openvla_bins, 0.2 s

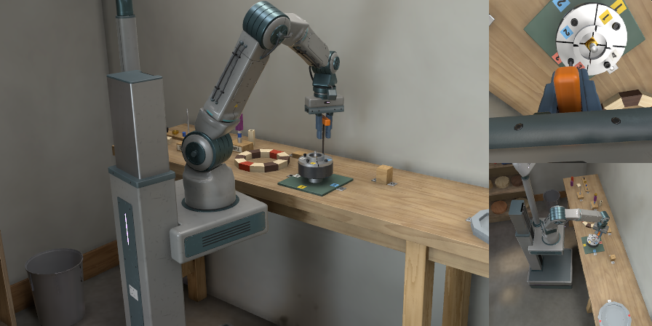R 245 -88 2012, 2 95 32, -97 9 -21, 17. Base. Camera 720, -4 -95 -32

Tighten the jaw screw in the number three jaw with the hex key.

129 126 128 127 74 111 0 128 128 128
